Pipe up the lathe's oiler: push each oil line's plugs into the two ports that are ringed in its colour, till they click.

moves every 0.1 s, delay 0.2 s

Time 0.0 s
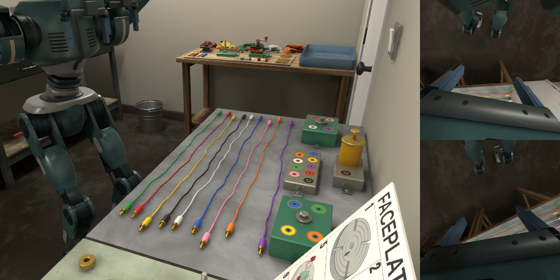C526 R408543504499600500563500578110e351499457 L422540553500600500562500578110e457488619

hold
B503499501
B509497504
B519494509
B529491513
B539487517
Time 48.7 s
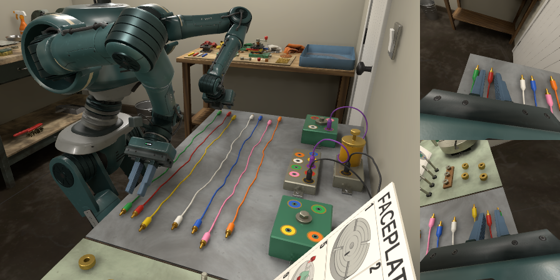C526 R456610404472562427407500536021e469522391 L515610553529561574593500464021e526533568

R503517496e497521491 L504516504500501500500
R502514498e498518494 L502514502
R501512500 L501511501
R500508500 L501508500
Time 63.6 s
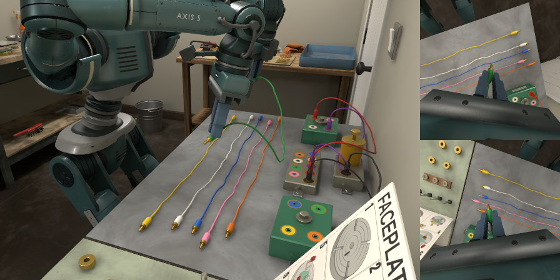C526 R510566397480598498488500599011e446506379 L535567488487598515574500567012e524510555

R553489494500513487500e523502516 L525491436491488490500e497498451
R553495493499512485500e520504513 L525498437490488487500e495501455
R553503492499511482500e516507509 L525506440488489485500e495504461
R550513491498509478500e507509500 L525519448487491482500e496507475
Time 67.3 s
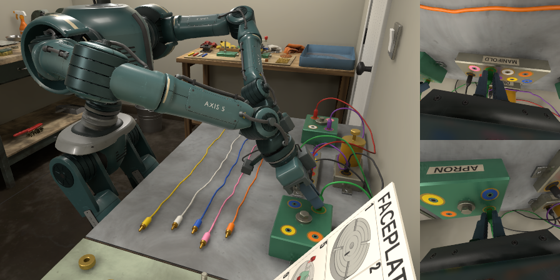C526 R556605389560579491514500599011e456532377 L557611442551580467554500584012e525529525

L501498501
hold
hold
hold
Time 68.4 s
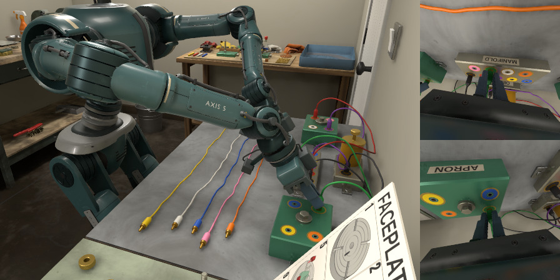C526 R556605389559580491514500599011e456531377 L557611442550580468554500584012e525529525

hold
R499500500 L499500500
R493493501 L495491504
R486482502 L489479509501500499500
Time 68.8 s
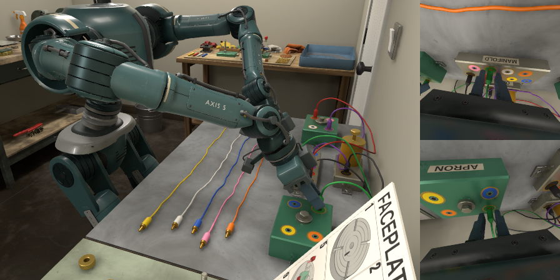C526 R556604389559580491514500599022e456531377 L557611442550580468554500584022e525529525

R477468503 L480465514
R468459505499499501500 L472456518502501501500e496463520
R461460506496495507500 L470458527508505503500e494461523
R458468506492490514500 L470467535515510505500e492463524
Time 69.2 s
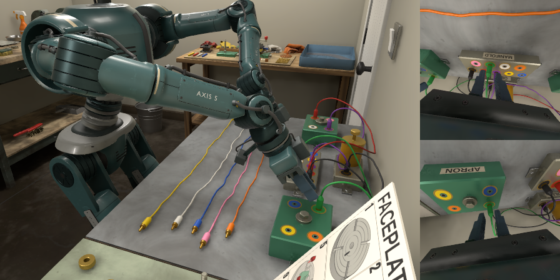C526 R548593390559580491514500599022e447525372 L550598448550580468554499584022e525519531

R457483505489486519500 L475483542521514507500
R456497504487484522500e492482502 L481496545524516508500
R456507503487483524500 L485505547525516509500
R457510503487483524500 L486508548526516509500
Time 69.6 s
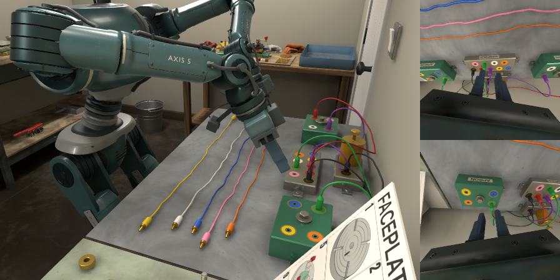C526 R530584391541590488495516599022e439516371 L539589464539590483569484571022e522507541

R457512504487482524500 L486508549526517509500
R456512504486482524500 L486508548526517509500e499497507
R457511503486483524500e508500504 L486508548525516509500e498496504
R458511503486484523500 L486508548525516509500e498496500
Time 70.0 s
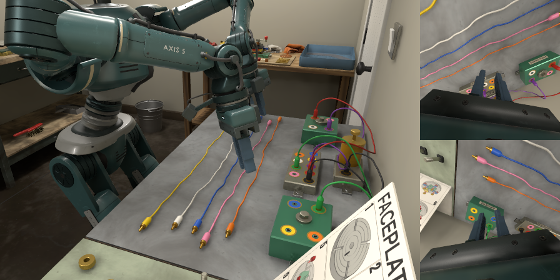C526 R512588393514596477464527589022e440513372 L534592483526596509586473544022e522506546

R458512503487484523500 L486507548526517508500
R458510503487483523500e512505504 L486507547526517508500e503505499
R459510504487483523500e514509504 L486507547525516508500e506513502
R459511504487484523500 L487507546525516508500e505511500
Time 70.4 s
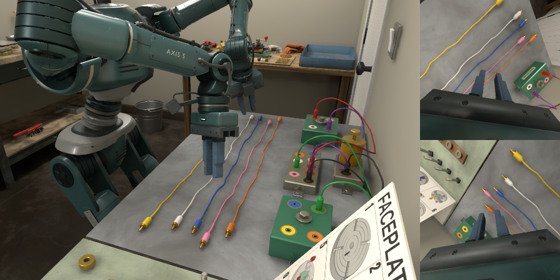C526 R495592394491591459435526572022e444514374 L528595503521591537596473511022e522505546

R460510504486484522500 L488507546525516508500
R460510503487484522500 L487507546525516508500
R461511503488485521500 L487507545523515508500
R463512502490487518500 L488508543520513507500
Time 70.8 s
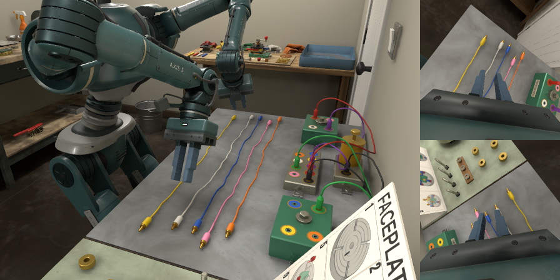C526 R478596396477575438414514549022e452516378 L522598522523575562597486481022e523509545

R468517500493491513500 L491514538515509505500
R475523497495495508500 L495520533509506502500
R484524494498498504500 L499522523505503501500e508524511
R492520494 L502520514e507523512
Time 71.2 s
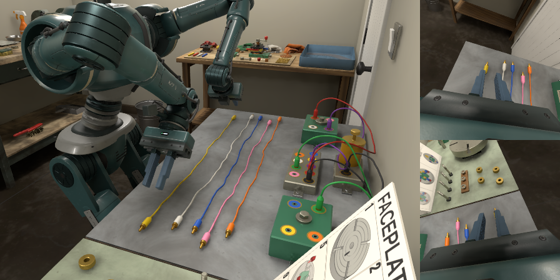C526 R465602396473563427407501536022e458522381 L519602537527563573594499466022e525514545

R497513496 L503514507
R500508498 L502508503
hold
R500501499
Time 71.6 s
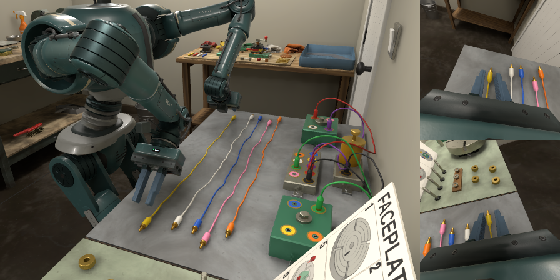C526 R462609394472562426406500535022e459526380 L519609543528561574593500465022e527521548

hold
hold
hold
R503507497e504501503 L504507504e502509509
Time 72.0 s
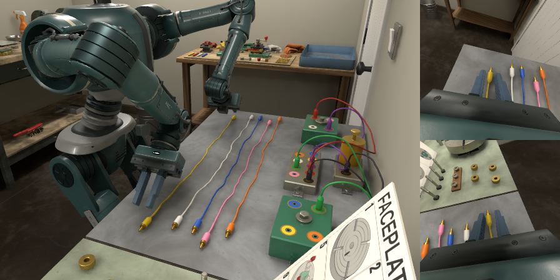C526 R462610393472562427406500535022e459526380 L519609543528561574594500465022e527521548

R505514494e505506503 L507514508e503518516
R505517495 L507517509e503517513
R503516497 L504516505e502513504
R501514498 L502514502e502513503
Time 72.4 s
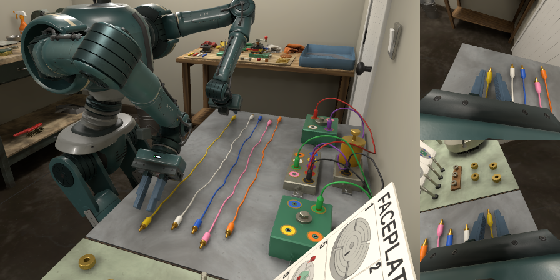C526 R464614392472562426406500535022e460528381 L521614545528561574594500465022e528526552

R500511499 L501512501e501515502
R500508500 L500509501e501512505
R500505500 L499506500e501508505
R500503500 Le500506503
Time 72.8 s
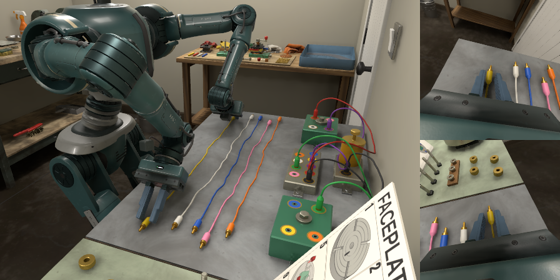C526 R464619391472562426406500535022e461531381 L522619546528561574594500465022e529532553

hold
R500502500500500500478 L500503500499500501478
hold
hold
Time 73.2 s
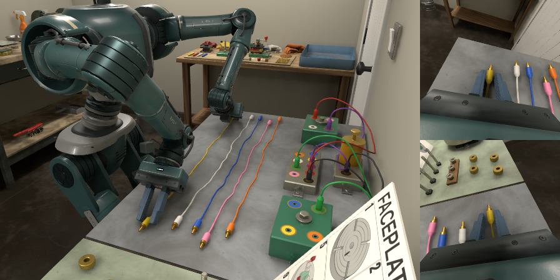C526 R464619391472561426406500535018e462532382 L522619546528560575593500464022e529533554

hold
hold
L501503500499500500500
hold
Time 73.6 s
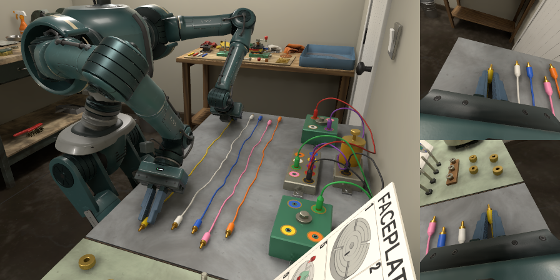C526 R464619391472561426406500535011e462532382 L522619546528561574594500465011e529533554

hold
R502493499503503499500 L501493499497497501500
R503482499505507497500 L502483496494492502500
R506470498508511496500 L504470491491487502500
R510463497510515495500 L507463486489483502500
R515460496512518493500 L510460480487480502500
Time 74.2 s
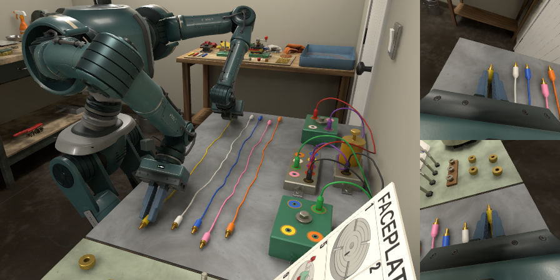C526 R465612391468567433410500543010e455526378 L522612544519567572597500474010e527527560

R519460495512520492500e467477487 L512460475486478502500
R521461494512521491500 L514461472485477500500
R523462493511521490500 L516462469485477499500
R525463493510520489500 L516464466485477498500
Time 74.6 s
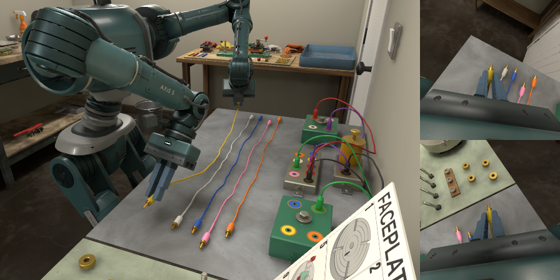C526 R471598389461579453423500564010e441517372 L527598536500578562600500501011e523518569

R529464493509520489500 L517465463485477497500e496486497
R533467492508519488500 L519467459486478495500
R535469491507519488500e499491503 L520469455487479494500
R539471490506518488500 L521471451488480494500
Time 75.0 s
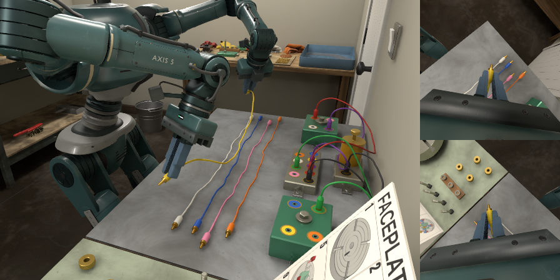C526 R483583386464590477445500583010e435514370 L534583521485590541594500534011e522513568

R542473490505517488500 L523473449489481493500
R545475489504516488500 L524476446490482493500
R546477488503515488500 L524478443490483492500e501491462
R548481488503515488500 L525482440490484491500
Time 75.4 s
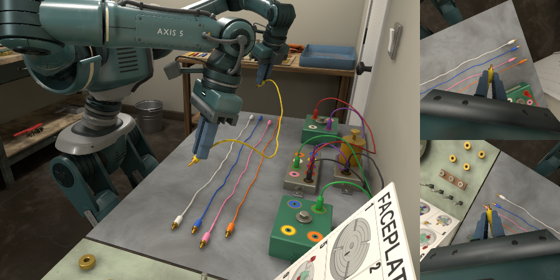C526 R499571382476597492468500595010e439511373 L543571501485597521581500559011e523510556

R548485488502514487500e521496513 L526486440490485489500
R547493488502513483500 L527495442489486487500
R544500488501512480500 L528504446487487484500
R536513489501510476500 L527518454486490481500
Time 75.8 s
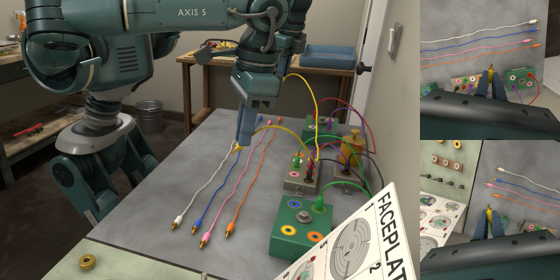C526 R519563378493600500488500599010e448510378 L553564476495600505565500576011e523508539

R529524491500507474500 L526531463485493478500e502506496
R520534493500503472500 L523542474485497476500
R512540496500501472500 L520547482485499476500
R507542497500500474500e467525481 L516549488486500479500
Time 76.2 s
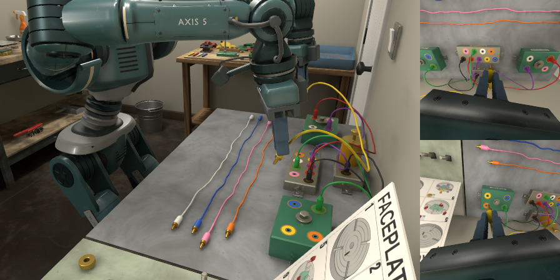C526 R534571373531595500501500600010e441517372 L566574457527595484554499584010e523511535

R506540498500500478500 L513547491488501482500
R504539500500500485500 L508545494492502487500
R501538501500499491500 L504542497495501492500
R500531501 L501533499e505524498
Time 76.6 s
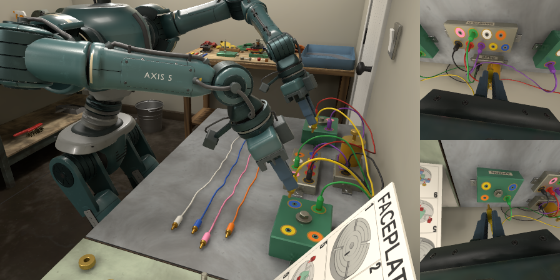C526 R537588372559581500501500600010e431526366 L571593453549581469554500584010e526518536

R500522500 L500524500e504521501
R500513500 L500514501e502512501
R500508500 L500507501
L500503501
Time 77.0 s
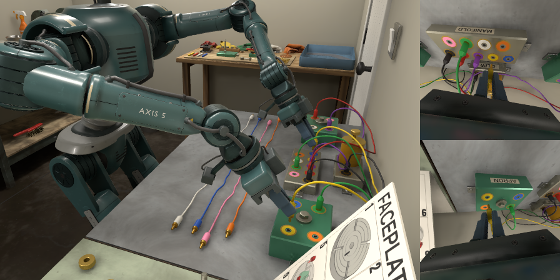C526 R537598372561579500500499600010e432531365 L571604452552579467554500584010e527526535

L500501500
hold
hold
R499503500 L500502500
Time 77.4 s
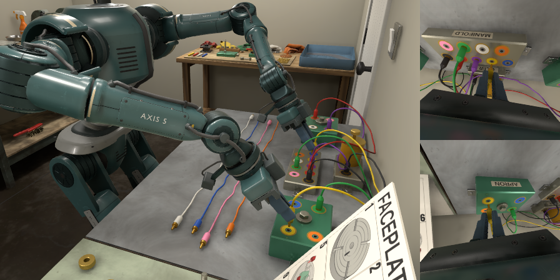C526 R537599372561579500500500600010e432531366 L571605452552579467554500584010e527527535

R499505501 L500504500
R500508500 L500507500
R500509500 L500509500
R499512500 L499512500
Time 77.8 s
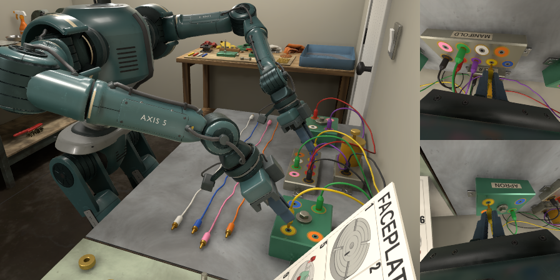C526 R537601372561579500500500600010e432532366 L571607452552579467554500584010e528528535

R499514500500501501500e507500502 L499514501501500501500
R499517500500501503500e507502502 L499518501502500502500
R498520500500500504500e508505502 L499522502502500503500
R497526500500500505500 L498528502503500505500
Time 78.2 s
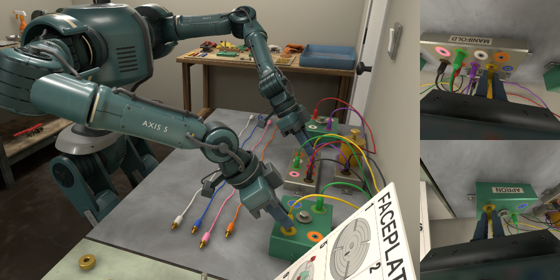C526 R537604372562579499501500600010e434532366 L571609452552579467554500584011e528530534

R496529500501500507500 L498532502504500506500
R496530500 L497530502
R497528500501500507500 L497528502
R498518500501500505500 L498518501503500503500
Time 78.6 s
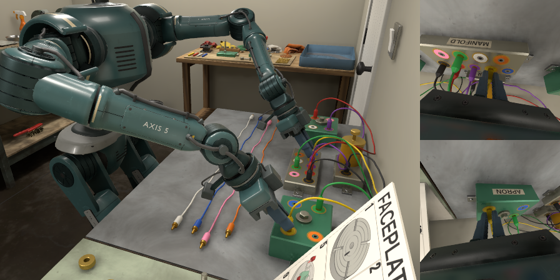C526 R537605372562578499501500600010e435533366 L571610452552579467554500584011e528532533

R499508500501500502500 L499507501501501501500e500497501
R499505500 L500505500
hold
L500505501501500501500
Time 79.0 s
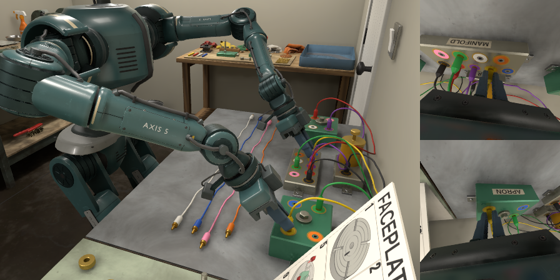C526 R537605372562578499501500600011e433533366 L571610452552579467554500584011e528530534

hold
hold
R499502500500500501500 L500501500
R500500500500500500500 L500499500500500500500
L500498500
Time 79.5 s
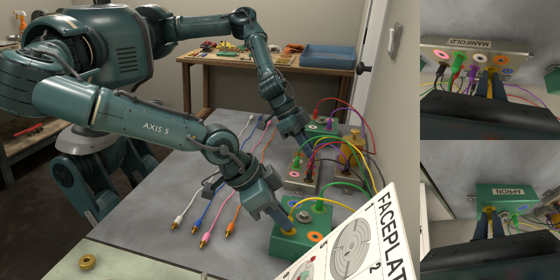C526 R537605372562579499501500600010e433533366 L571610452551579467554500584011e528530534

R500499500
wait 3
L500500500
hold
hold
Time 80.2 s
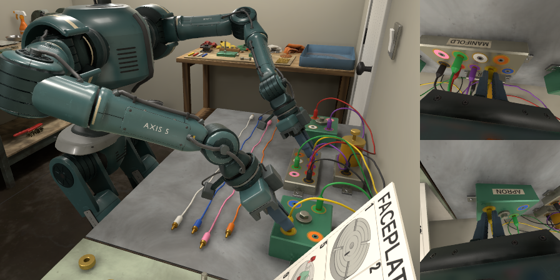C526 R537605372562579499501500600010e433533366 L571610452551579467554500584010e528530534

hold
R500499500500500500512 L500500500500500500512
hold
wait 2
R499501500 L499500501
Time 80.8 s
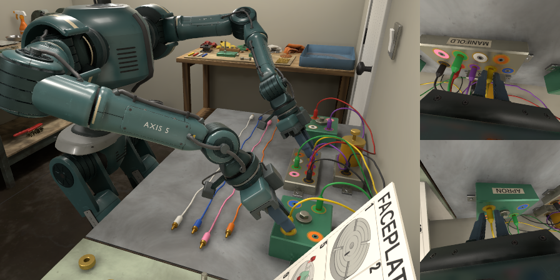C526 R537604372562579499501500600022e433533366 L571610452551579467554500584022e528530534

R494495500 L495492504
R488486500 L489481508
R479473500 L480468513501500500500
R472465500500499501500 L473459517502501500500e496468523
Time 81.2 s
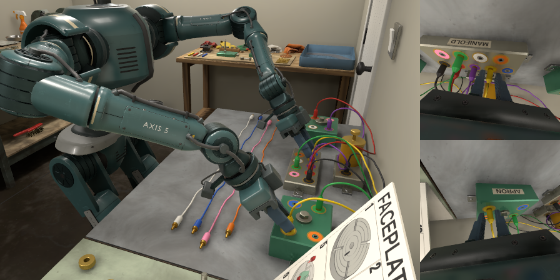C526 R535603372561579499501500600022e430532365 L570608453551579467554500584022e528528537

R470464501496495506500 L471459524508505502500e492462523
R472469503491490513500 L472466531515509505500e490463521
R474479506487487519500 L479481537521513508500e491473518
R475488508485485522500 L485494541524515509500e494484515
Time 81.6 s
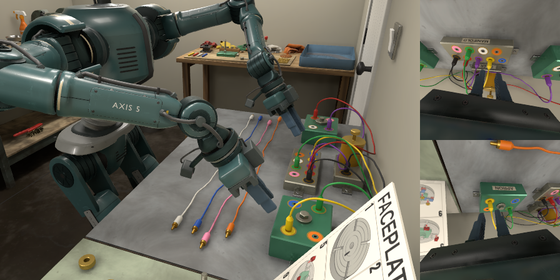C526 R524589372558582499497504600022e419527363 L559592461549582470558495581022e525513546

R476498511484484523500 L490503544526516509500e496492511
R478503514484484523500 L491506544526517509500e497494508
R480508516484484523500 L492507544526517510500
R481510516485484523500e530483512 L492507544526516509500
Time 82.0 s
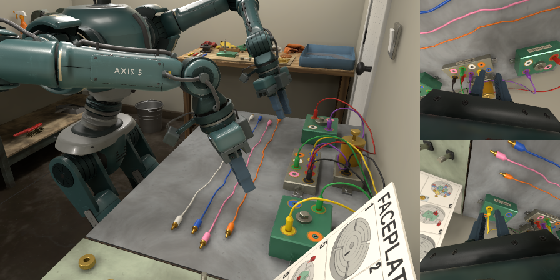C526 R514585376532594490472520594022e425521366 L553589478535593491575478562022e523508552

R481511516485485523500 L492507544526516509500e502506504
R481510516485485522500 L492507544526516509500e503508504
R482510516485485522500e532501512 L493507544525516509500e504510503
R482510516485485522500 L493506543525516508500e504511503
